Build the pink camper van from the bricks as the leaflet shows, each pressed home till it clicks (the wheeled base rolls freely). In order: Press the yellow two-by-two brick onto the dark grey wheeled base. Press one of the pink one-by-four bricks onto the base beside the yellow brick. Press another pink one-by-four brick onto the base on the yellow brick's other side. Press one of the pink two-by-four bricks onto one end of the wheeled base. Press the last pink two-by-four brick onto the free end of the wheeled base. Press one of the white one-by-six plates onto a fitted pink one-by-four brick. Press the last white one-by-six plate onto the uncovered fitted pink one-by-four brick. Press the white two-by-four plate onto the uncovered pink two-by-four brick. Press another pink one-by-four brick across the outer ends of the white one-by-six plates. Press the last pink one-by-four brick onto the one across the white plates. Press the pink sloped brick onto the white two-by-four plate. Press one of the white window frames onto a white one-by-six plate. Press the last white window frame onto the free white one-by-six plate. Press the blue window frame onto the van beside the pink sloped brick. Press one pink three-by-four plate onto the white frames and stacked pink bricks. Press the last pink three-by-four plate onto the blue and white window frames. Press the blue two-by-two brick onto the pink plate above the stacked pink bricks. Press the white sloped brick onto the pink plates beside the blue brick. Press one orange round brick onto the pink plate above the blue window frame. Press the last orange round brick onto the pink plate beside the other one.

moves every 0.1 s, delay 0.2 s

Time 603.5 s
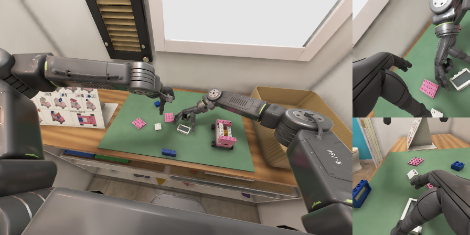C551 R510618334469571437410500543081t513490603i520589604m505589606r492534556l482533550e586568296 L490587340500600500459500409081t512510603i520411604m505410605r491466556l482467550e406533307 E508551

Ri494500499m501458460
Rm501477465
Rm501494482
Rm500499494
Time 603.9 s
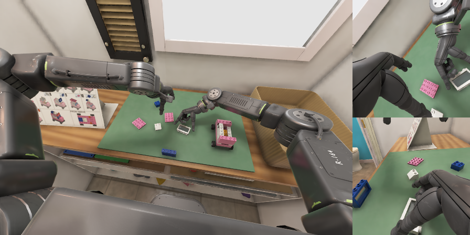C551 R510618334469571437410500543060t513490603i514586605m504539574r492534556l482533550e586568296 L490587340500600500459500409081t512510603i520411604m505410605r491466556l482467550e406533307 E508551

Rm500500498
R500502499t500503501i500499500
R500509499i500497501
R501516500500501500500t500499500i500501500
R501519500t500501500i500503499
